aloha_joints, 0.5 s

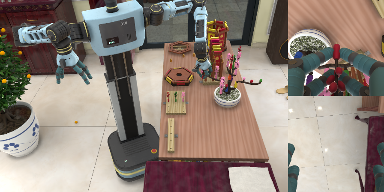R joints 130 56 -107 95 113 -105 -23, 455 -287 569, 0 0 -100, 47 88 0, 112, tips 19 -66 131, 19 66 131, -19 66 131, -19 -66 131. L joints 70 100 -102 125 64 -74 55, 275 461 234, -10 24 -97, -92 -39 0, 4, tips 18 11 130, 19 -10 130, -19 -6 130, -19 4 131. Torso joints 867. Base. Camera 1421 -239 1197, -74 19 -64, 33 94 -9
[1.213, 1.743, -1.774, 2.174, 1.116, -1.294, 0.961, 0.04, 0.018, 0.011, 0.130, 0.019, -0.010, 0.130, -0.019, -0.006, 0.130, -0.019, 0.004, 0.131, 2.270, 0.980, -1.865, 1.658, 1.979, -1.831, -0.402, 1.00, 0.019, -0.066, 0.131, 0.019, 0.066, 0.131, -0.019, 0.066, 0.131, -0.019, -0.066, 0.131, 0.867, 0.000, 0.000, 0.000]

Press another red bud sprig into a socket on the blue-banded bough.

[1.361, 1.661, -1.654, 1.827, 1.223, -1.360, 0.310, 0.00, 0.018, -0.001, 0.124, 0.019, 0.009, 0.121, -0.019, 0.013, 0.120, -0.019, -0.015, 0.120, 2.270, 0.980, -1.865, 1.658, 1.979, -1.831, -0.402, 1.00, 0.019, -0.066, 0.131, 0.019, 0.066, 0.131, -0.019, 0.066, 0.131, -0.019, -0.066, 0.131, 0.867, 0.000, 0.000, 0.000]
